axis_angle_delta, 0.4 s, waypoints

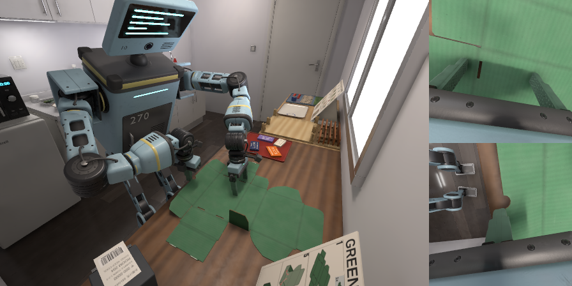R 380 -28 43, -5 14 -99, 97 26 -1, 0. L 562 105 16, 17 3 -98, 19 -98 0, 109. Base. Camera 879 -470 586, -55 68 -49, 78 63 0

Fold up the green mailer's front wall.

right position: -0.6 -3.5 -1.6; rotation: 0.57 -0.82 0.02 0.7; gripper: 0.0
left position: -0.1 0.1 -1.4; rotation: 0.89 0.43 -0.17 1.5; gripper: 11.0
base: 0.0 0.0 0.0
